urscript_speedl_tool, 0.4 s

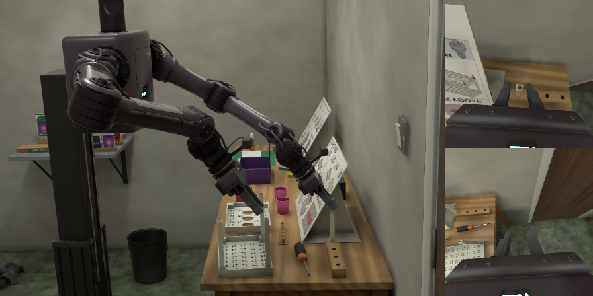R 63 501 1434, 60 80 -6, -9 0 -100, 34. L 311 628 1797, 62 79 -5, -8 0 -100, 34. Base. Camera 787, -1 23 97, 100 5 0

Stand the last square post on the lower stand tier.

speedl(in_tool([0.000, 0.000, 0.000, 0.00, 0.00, 0.00]), a=5) # right
rq_move(177) # right
speedl(in_tool([-0.002, 0.000, 0.007, 0.00, 0.00, 0.00]), a=5) # left
rq_move(255) # left
set_base([0.000, 0.000, 0.000])
